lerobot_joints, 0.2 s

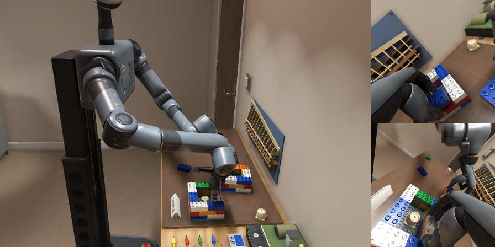R joints 35 64 -51 89 108 -62 -76, 517 -271 104, 0 -1 -100, -1 100 -1, 42, tips 17 17 124, 26 76 125, 6 76 125, -13 40 66. L joints 35 7 -61 77 0 -73 70, 565 -82 97, -1 1 -100, -100 1 1, 28, tips 17 -24 124, 26 -69 125, 6 -68 125, -13 -42 58. Torso joints 835. Base. Camera 477 -1283 825, -7 91 -40, 100 8 2
{"right_j1.pos": 35.2, "right_j2.pos": 64.3, "right_j3.pos": -51.1, "right_j4.pos": 89.3, "right_j5.pos": 108.0, "right_j6.pos": -61.6, "right_j7.pos": -76.1, "right_grip.pos": 44, "right_thumb_x.pos": 16.5, "right_thumb_y.pos": 17.3, "right_thumb_z.pos": 123.7, "right_index_x.pos": 26.2, "right_index_y.pos": 75.8, "right_index_z.pos": 124.6, "right_middle_x.pos": 5.6, "right_middle_y.pos": 75.7, "right_middle_z.pos": 124.9, "right_ring_x.pos": -13.1, "right_ring_y.pos": 40.3, "right_ring_z.pos": 66.4, "left_j1.pos": 35.3, "left_j2.pos": 6.8, "left_j3.pos": -60.5, "left_j4.pos": 77.0, "left_j5.pos": -0.4, "left_j6.pos": -73.2, "left_j7.pos": 69.7, "left_grip.pos": 29, "left_thumb_x.pos": 16.6, "left_thumb_y.pos": -24.1, "left_thumb_z.pos": 123.8, "left_index_x.pos": 25.5, "left_index_y.pos": -68.8, "left_index_z.pos": 124.5, "left_middle_x.pos": 5.6, "left_middle_y.pos": -68.1, "left_middle_z.pos": 124.9, "left_ring_x.pos": -13.5, "left_ring_y.pos": -42.5, "left_ring_z.pos": 57.8, "t1.pos": 834.8, "forward.pos": 0.0, "left.pos": 0.0, "turn_left.pos": 0.0}

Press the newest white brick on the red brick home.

{"right_j1.pos": 35.2, "right_j2.pos": 64.4, "right_j3.pos": -51.1, "right_j4.pos": 89.3, "right_j5.pos": 108.0, "right_j6.pos": -61.6, "right_j7.pos": -76.1, "right_grip.pos": 44, "right_thumb_x.pos": 16.7, "right_thumb_y.pos": 17.3, "right_thumb_z.pos": 123.6, "right_index_x.pos": 26.6, "right_index_y.pos": 75.8, "right_index_z.pos": 124.6, "right_middle_x.pos": 5.6, "right_middle_y.pos": 75.7, "right_middle_z.pos": 124.8, "right_ring_x.pos": -13.1, "right_ring_y.pos": 39.9, "right_ring_z.pos": 66.0, "left_j1.pos": 34.8, "left_j2.pos": 6.4, "left_j3.pos": -61.1, "left_j4.pos": 75.3, "left_j5.pos": -1.1, "left_j6.pos": -71.6, "left_j7.pos": 70.4, "left_grip.pos": 13, "left_thumb_x.pos": 16.7, "left_thumb_y.pos": -31.1, "left_thumb_z.pos": 122.6, "left_index_x.pos": 25.6, "left_index_y.pos": -66.3, "left_index_z.pos": 124.1, "left_middle_x.pos": 5.6, "left_middle_y.pos": -64.6, "left_middle_z.pos": 123.9, "left_ring_x.pos": -13.4, "left_ring_y.pos": -42.5, "left_ring_z.pos": 57.7, "t1.pos": 834.8, "forward.pos": -0.1, "left.pos": 0.0, "turn_left.pos": 0.0}
